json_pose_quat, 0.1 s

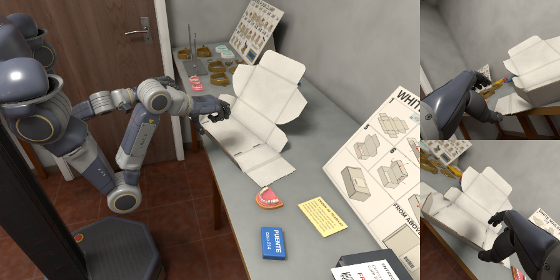R 493 -221 123, 32 2 -95, 94 6 32, 73, tips 15 6 125, 24 92 126, 6 94 126, -10 40 66, -22 39 60. L 454 33 104, 76 -4 -65, -65 -17 -74, 77, tips 15 -1 125, 21 -92 126, 4 -95 126, -13 -94 122, -27 -92 108. Base. Camera 163 -815 598, 37 69 -62, 87 -49 -3
{"right": {"position": [0.493, -0.221, 0.123], "rotation": [0.112, 0.676, 0.719, 0.120], "gripper": 0.073, "thumb": [0.015, 0.006, 0.125], "index": [0.024, 0.092, 0.126], "middle": [0.006, 0.094, 0.126], "ring": [-0.010, 0.040, 0.066], "little": [-0.022, 0.039, 0.060]}, "left": {"position": [0.454, 0.033, 0.104], "rotation": [0.254, -0.692, 0.590, -0.330], "gripper": 0.077, "thumb": [0.015, -0.001, 0.125], "index": [0.021, -0.092, 0.126], "middle": [0.004, -0.095, 0.126], "ring": [-0.013, -0.094, 0.122], "little": [-0.027, -0.092, 0.108]}, "base": [0.000, 0.000, 0.000]}

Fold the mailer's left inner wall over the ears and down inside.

{"right": {"position": [0.485, -0.220, 0.112], "rotation": [0.136, 0.678, 0.709, 0.139], "gripper": 0.051, "thumb": [0.015, 0.019, 0.125], "index": [0.024, 0.081, 0.126], "middle": [0.006, 0.083, 0.126], "little": [-0.022, 0.038, 0.060]}, "left": {"position": [0.457, 0.032, 0.078], "rotation": [0.272, -0.721, 0.522, -0.366], "gripper": 0.060, "thumb": [0.015, -0.010, 0.125], "index": [0.021, -0.083, 0.126], "middle": [0.004, -0.084, 0.126], "ring": [-0.013, -0.084, 0.122], "little": [-0.028, -0.086, 0.110]}}
